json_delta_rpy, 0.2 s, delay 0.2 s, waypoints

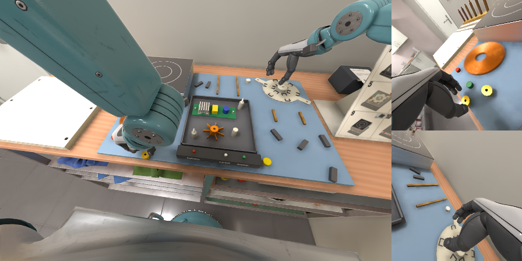R 653 -232 103, -1 1 -100, 92 40 0, 49, tips 15 15 124, 24 78 126, 6 79 125. L 313 180 58, 0 0 -100, -17 -99 0, 35, tips 15 -22 125, 24 -72 126, 7 -72 125. Base. Camera 169 9 390, 57 7 -82, 13 -99 0

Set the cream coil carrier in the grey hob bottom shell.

{"right": {"position": {"x": 41.0, "y": -70.3, "z": -23.7}, "rotation": {"roll": -0.4, "pitch": -0.4, "yaw": -0.9}, "thumb": {"thumb_x": 0.1, "thumb_y": -0.3, "thumb_z": 0.0}, "index": {"index_x": 0.0, "index_y": -0.7, "index_z": 0.0}, "middle": {"middle_x": 0.0, "middle_y": 0.1, "middle_z": 0.0}}, "left": {"position": {"x": 0.5, "y": -0.5, "z": -0.3}, "thumb": {"thumb_x": 0.1, "thumb_y": 0.3, "thumb_z": 0.1}, "index": {"index_x": 0.0, "index_y": -0.2, "index_z": 0.0}, "middle": {"middle_x": 0.0, "middle_y": -0.4, "middle_z": -0.1}}, "base": {"forward": 0.0, "left": 0.1, "turn_left": 0.0}}
